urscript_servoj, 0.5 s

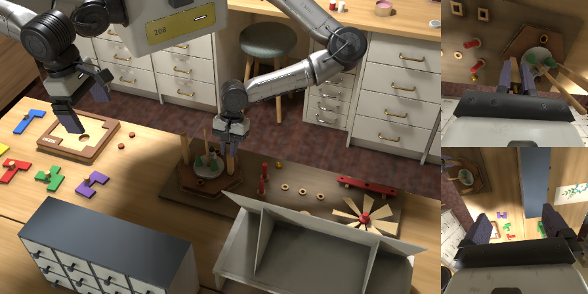R joints -7 122 16 127 -61 65 -2, 389 -343 525, 18 12 -98, 66 -75 3, 94. L joints 67 23 -112 125 -142 70 63, 315 10 153, 19 -23 -95, -77 -64 0, 16. Torso joints 732. Base. Camera 1169 -419 1149, -63 30 -72, 47 88 -5
servoj([-0.1166, 2.1313, 0.2741, 2.2107, -1.0670, 1.1320, -0.0314]) # right
rq_move(0) # right
servoj([1.1720, 0.4068, -1.9605, 2.1780, -2.4760, 1.2190, 1.1077]) # left
rq_move(213) # left
set_torso([0.732])
set_base([0.000, 0.000, 0.0000])

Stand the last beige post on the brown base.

servoj([1.1630, 0.4005, -1.9842, 2.1525, -2.4972, 1.1936, 1.1134]) # left
rq_move(229) # left
